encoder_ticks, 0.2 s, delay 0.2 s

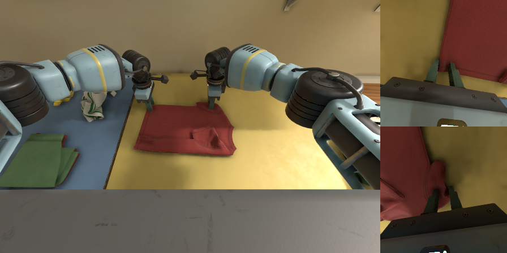R joints 108 7 -98 47 -88 80 -47, 626 -96 15, -8 0 -100, 100 -5 -8, 25. L joints 112 22 -105 62 -86 73 -53, 617 179 14, -3 -1 -100, -100 5 3, 25. Torso joints 389. Base. Head 0 58. Camera 189 0 517, 53 0 -85, 0 -100 0
3275,2132,936,2578,1042,2954,1508,25,3321,2298,853,2758,1075,2878,1447,25,389,0,0,2048,2048,2708

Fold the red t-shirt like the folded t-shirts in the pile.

3275,2143,934,2604,1040,2952,1526,16,3322,2308,850,2781,1071,2874,1459,16,388,0,0,2048,2048,2707
